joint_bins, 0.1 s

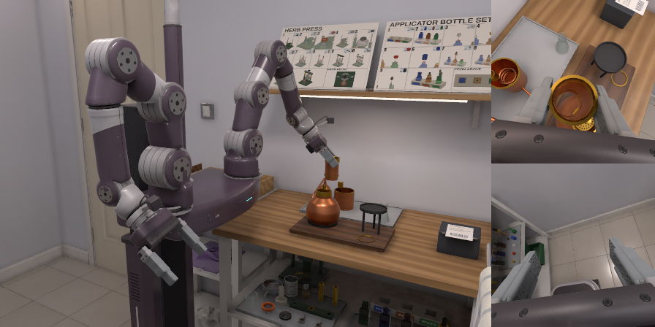R joints 93 1 42 141 78 46 13, 211 -306 186, 72 16 -68, 0 -97 -23, 94. L joints 78 15 9 128 -96 -34 -135, 259 525 251, 61 22 -76, 32 -95 -1, 54. Torso joints 754. Base. Camera 723 -923 591, -49 84 -23, 86 51 0

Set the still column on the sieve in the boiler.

128 128 128 128 128 128 128 255 129 125 128 131 128 128 128 125 128 128 128 128
